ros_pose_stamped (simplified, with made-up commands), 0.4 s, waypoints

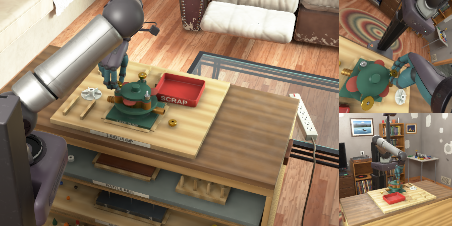R 493 -179 138, 8 -4 -100, -91 41 -9, 20, tips 15 29 124, 23 64 125, 7 64 125, -10 41 62, -21 40 56. Camera -941 -430 1107, 80 5 -60, 9 -100 3
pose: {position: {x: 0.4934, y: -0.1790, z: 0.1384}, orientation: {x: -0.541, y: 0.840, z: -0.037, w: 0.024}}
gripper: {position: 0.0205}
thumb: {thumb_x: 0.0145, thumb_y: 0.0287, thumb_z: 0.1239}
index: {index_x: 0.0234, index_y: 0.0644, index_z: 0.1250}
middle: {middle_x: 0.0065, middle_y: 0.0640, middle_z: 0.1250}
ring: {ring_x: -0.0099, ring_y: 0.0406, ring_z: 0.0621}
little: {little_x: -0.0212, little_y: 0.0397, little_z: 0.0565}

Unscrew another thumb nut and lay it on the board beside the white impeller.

pose: {position: {x: 0.4939, y: -0.1792, z: 0.1415}, orientation: {x: -0.540, y: 0.841, z: -0.035, w: 0.023}}
gripper: {position: 0.0059}
thumb: {thumb_x: 0.0155, thumb_y: 0.0407, thumb_z: 0.1209}
index: {index_x: 0.0234, index_y: 0.0604, index_z: 0.1240}
middle: {middle_x: 0.0055, middle_y: 0.0580, middle_z: 0.1230}
ring: {ring_x: -0.0099, ring_y: 0.0421, ring_z: 0.0575}
little: {little_x: -0.0211, little_y: 0.0411, little_z: 0.0531}
